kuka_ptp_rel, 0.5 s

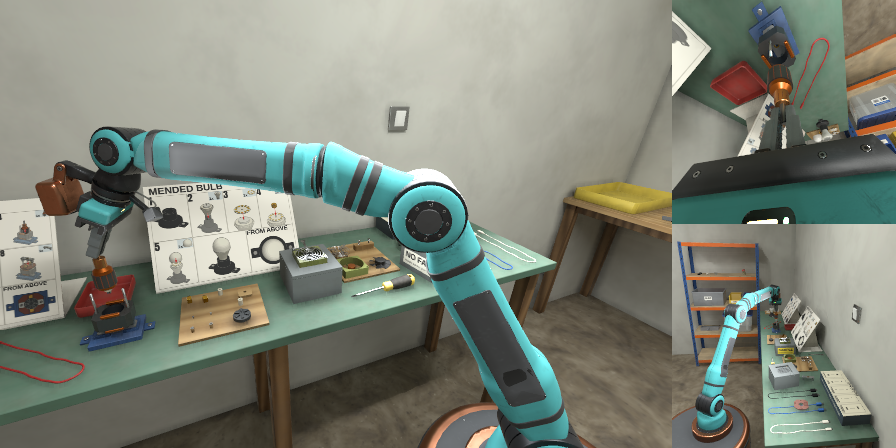R joints -37 27 60 8 67 -18, 806 601 217, 27 36 -89, -81 59 0, 7. Camera 63 644 521, 66 -65 -39, -69 -72 2

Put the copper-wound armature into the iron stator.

PTP_REL {A1 -0.05, A2 -0.19, A3 4.37, A4 0.40, A5 -4.00, A6 -0.88}
GRIP(0.0)
